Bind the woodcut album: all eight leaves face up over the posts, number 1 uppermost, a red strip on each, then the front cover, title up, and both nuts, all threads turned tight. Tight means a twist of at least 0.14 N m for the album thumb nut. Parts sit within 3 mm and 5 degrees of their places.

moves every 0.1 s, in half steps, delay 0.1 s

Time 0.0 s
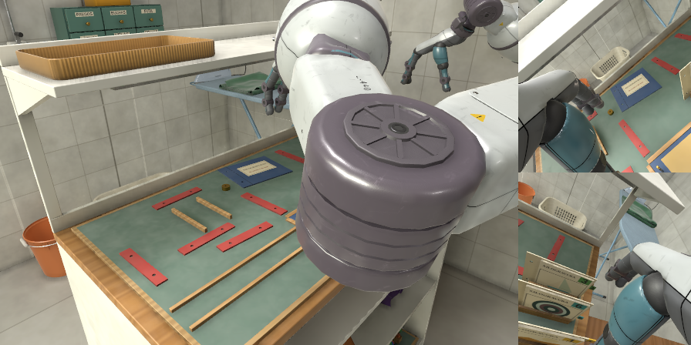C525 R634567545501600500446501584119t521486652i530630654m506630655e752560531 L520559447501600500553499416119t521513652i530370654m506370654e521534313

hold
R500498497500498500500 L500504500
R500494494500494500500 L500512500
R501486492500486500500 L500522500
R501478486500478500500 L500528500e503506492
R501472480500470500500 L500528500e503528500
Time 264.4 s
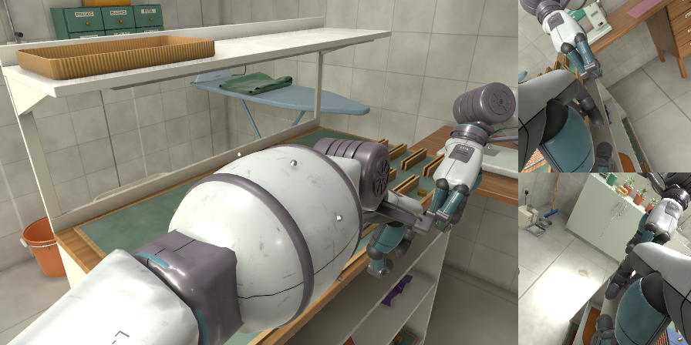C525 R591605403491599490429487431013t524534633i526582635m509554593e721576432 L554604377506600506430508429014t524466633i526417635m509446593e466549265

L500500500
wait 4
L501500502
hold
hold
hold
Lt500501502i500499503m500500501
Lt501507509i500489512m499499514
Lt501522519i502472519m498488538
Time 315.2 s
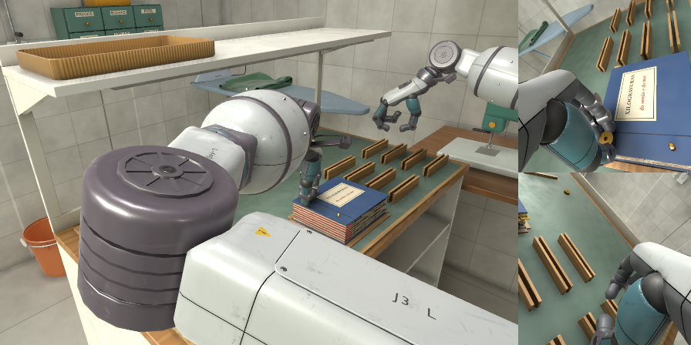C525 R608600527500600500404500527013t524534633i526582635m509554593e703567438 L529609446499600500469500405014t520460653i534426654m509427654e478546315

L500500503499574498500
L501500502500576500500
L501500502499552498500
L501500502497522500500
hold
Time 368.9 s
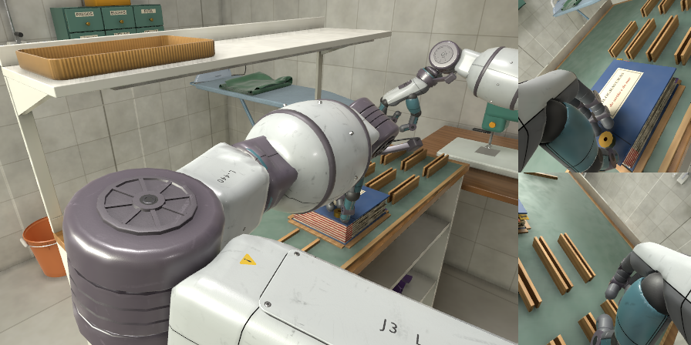C525 R608600527501600500404501527013t524534633i526582635m509554593e703568438 L544609429501600499528499404029t521467654i534417655m509418654e476549315

L504498499498396504500e562454589
L503500500498394504500e573458596
L501500502498394504500e585440591
L500504500497394503500e597414580
L500498500498394504500e603404569
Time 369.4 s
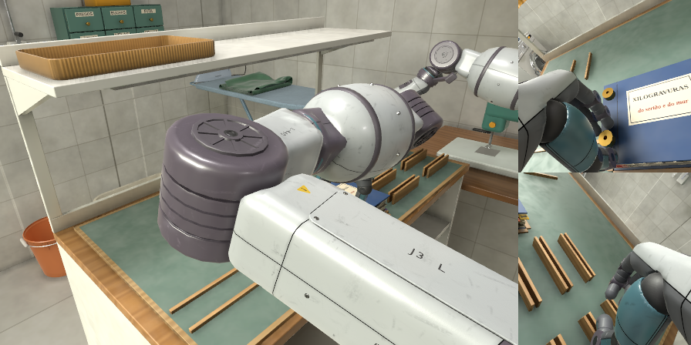C525 R608600527501600500404501527013t524534633i526582635m509554593e703568438 L545609429501600500594499465028t522467653i534417655m509418654e492541336

L500500497498394504500e601424563
L499500498498392504500e585458558
L497500500497408503500
L497500503497450503500
L497500500498484501500e512502511
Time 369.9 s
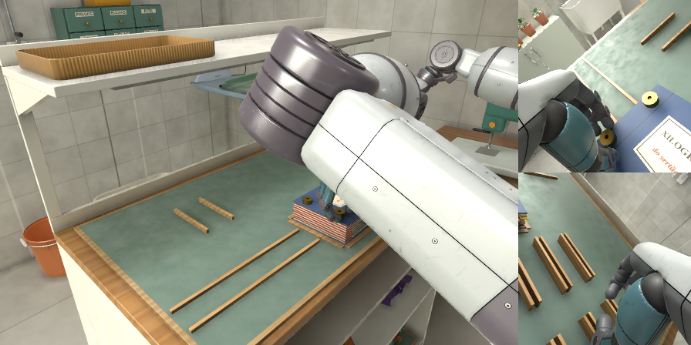C525 R609600527500600500404500527013t524534633i526582635m509554593e703567438 L545609429500600500584500554028t522467653i534418655m509418654e512526350

hold
hold
L500500500498506501500t500498500i500503500m500503500
L497500500500514500500t500494500i500506500m500505500
L499500498500524500500t500491500
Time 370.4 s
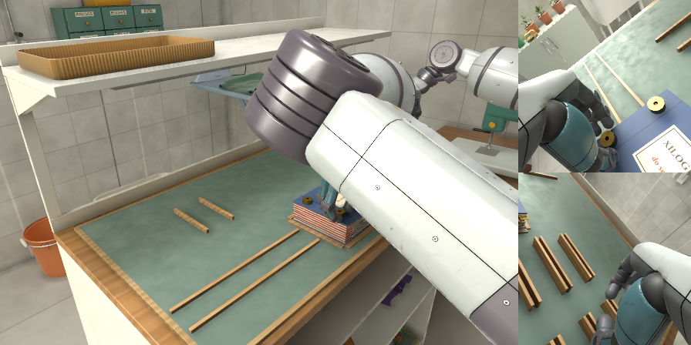C525 R608600527500600500404500527013t524534633i526582635m509554593e703568438 L545609429499600499581501559028t521467653i534418655m509418654e514526351

L499500498500536500500t500494500i500506500m500505500
L502500499500564500500t500502500i500506500m500505500e477478467
L502500499500590500500t500499500i500502500m501500500
L500500497500602500500t500493498i499504498m500501499e448480437
L502500499502604499500t501486496i498506497m500503497
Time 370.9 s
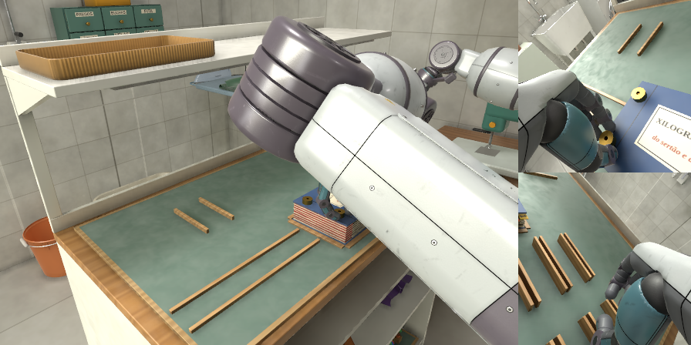C525 R608600527500600500404500527013t524534633i526582635m509554593e703568438 L544609429499600499600501506018t522463653i534424656m509425654e506522341

L503500500502606499500t501483495i498509497m499506497e420520421
L500500500502606499500e409546415
L498500501502606499500t501486496m500506498
L500500500500604497500m500506498e425542411
L500500500500598497500
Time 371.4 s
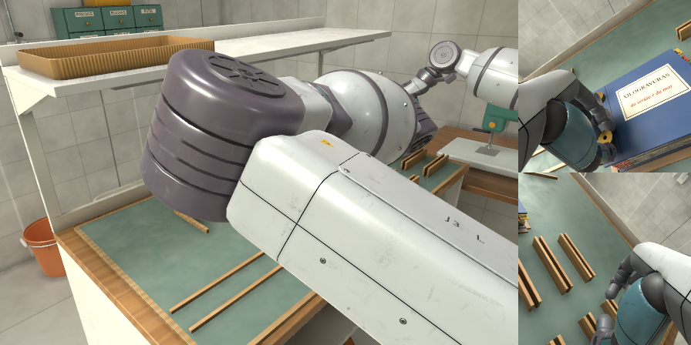C525 R608600527500600500404500527013t524534633i526582635m509554593e703568438 L544609429498600499570500428014t521459653i534424655m509426653e489529325

L500500500502592496500e449540430
L500500503502584496500
L500500503500576497500
L500500503502570499500e479534476
L500500503502568499500
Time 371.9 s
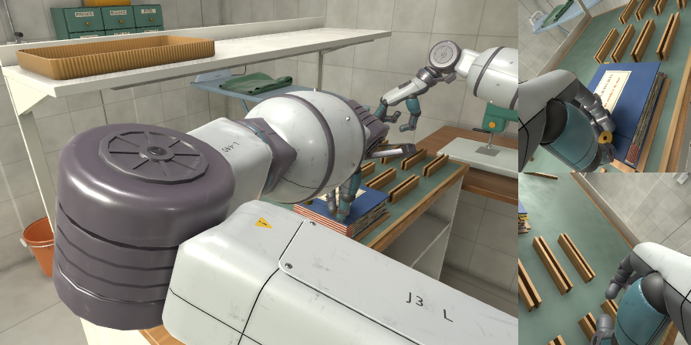C525 R608600527500600500404500527013t524534633i526582635m509554593e703568438 L544609429499600499496499400014t521460653i534425655m509426654e477538309

L500500503499568498500
L500502503499568498500
L500502503499568498500
L501502504499570498500e503554534
L501502504497572500500
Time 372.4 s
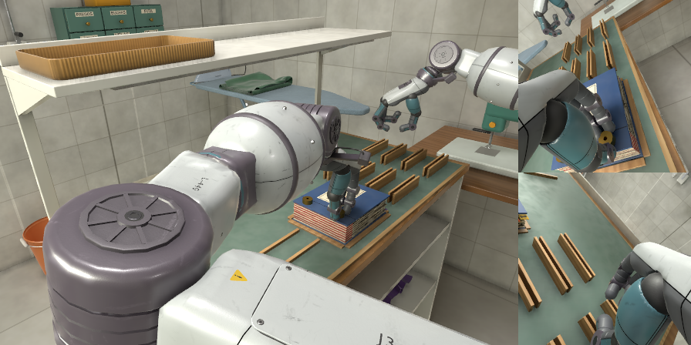C525 R608600527500600500404500527013t524534633i526582635m509554593e703568438 L544609429499600501438500421014t521460653i534425655m509426653e474551310

L503502503498554501500
hold
L503502500497506500500t502484495m500503498
hold
hold
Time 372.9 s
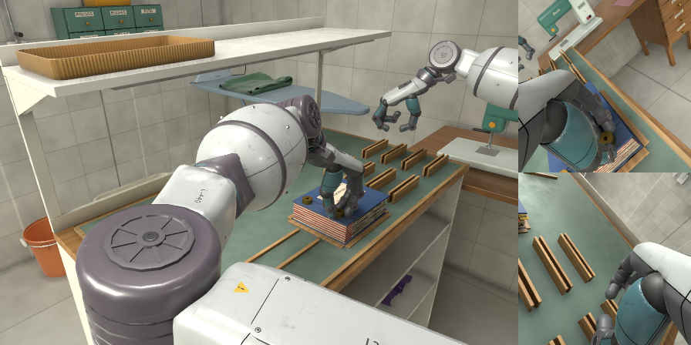C525 R608600527500600500404500527013t524534633i526582635m509554593e703568438 L544609430500600501414500449014t522461653i534425655m509427653e475559316

L500500500500500500500
hold
hold
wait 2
L500500500500500500500
hold
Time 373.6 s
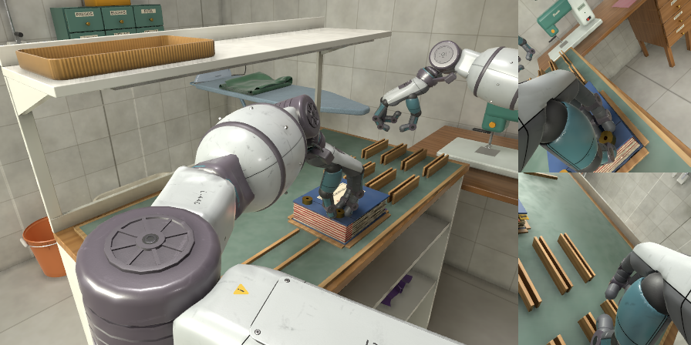C525 R608600527500600500404500527013t524534633i526582635m509554593e703568438 L544609430500600501414501450014t522460653i534425655m509426653e475559316

hold
hold
L501500502498496501500t501491497i499505498m500502499
L503502503497490503500t500498500i500501500m500501500
L504500502497478503500t500501500i500499500m500499500
L503498500498466501500
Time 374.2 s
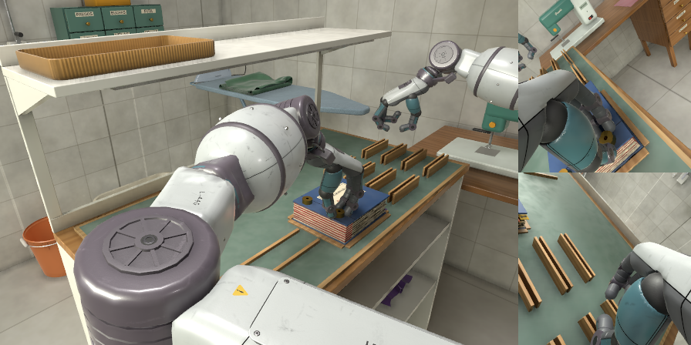C525 R608600527500600500404500527013t524534633i526582635m509554593e703568438 L544609430500600500416500445015t521461653i534425655m509426653e475558315

Re498500501 L502498499500450500500t501500500i500498500m500498500e494456468
L502498499500436500500i500498500m500498500
L503496497500430500500t501503499i500495500m500496500
L503498497500432500500t501504500i500494500m500495501e507432478
L502498499501432502500t501504500i500496500m500495501
